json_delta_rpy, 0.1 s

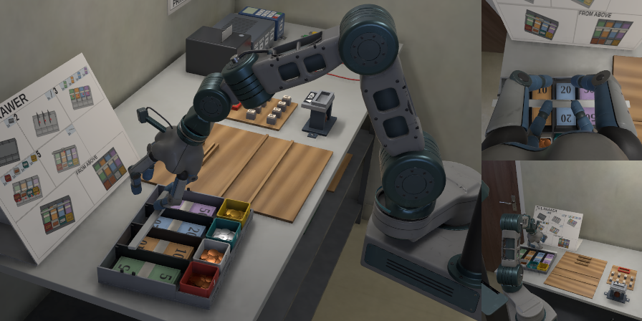R 533 381 122, 45 16 -88, -35 -87 -34, 55, tips 0 -36 157, 36 0 157, 0 38 158, -38 0 157. Camera -261 1213 909, 49 -69 -53, -80 -60 4

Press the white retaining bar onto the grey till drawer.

{"arm": {"position": {"x": -1.3, "y": 5.8, "z": -5.3}, "rotation": {"roll": 0.0, "pitch": 0.2, "yaw": 0.2}, "grip": 0.25, "middle": {"middle_x": 0.0, "middle_y": -1.2, "middle_z": -0.8}, "ring": {"ring_x": 1.0, "ring_y": 0.0, "ring_z": -0.3}}}
